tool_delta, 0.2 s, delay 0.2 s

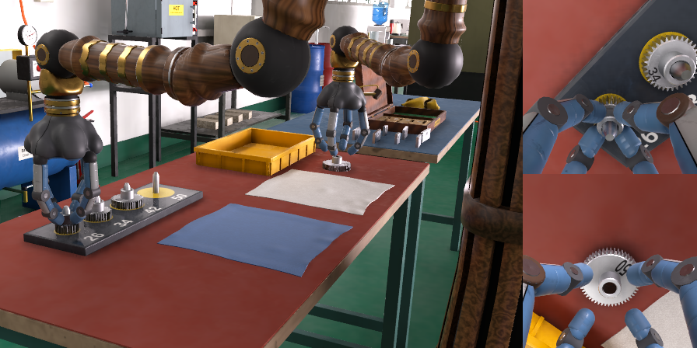R 224 362 1687, 0 100 0, -42 0 -91, 54, tips 0 -37 179, 36 0 179, 0 37 179, -37 0 179. L -339 372 1085, 0 100 -1, 43 1 90, 20, tips 0 19 178, 19 0 179, 0 -20 179, -20 0 179. Base. Camera 424, 1 26 97, 100 -4 0

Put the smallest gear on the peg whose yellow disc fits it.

R500500500500500500499t500500500i500500500m500500500r500500500 L500500498500500500505t500503500i503500500m500497500r497500500 B500500500
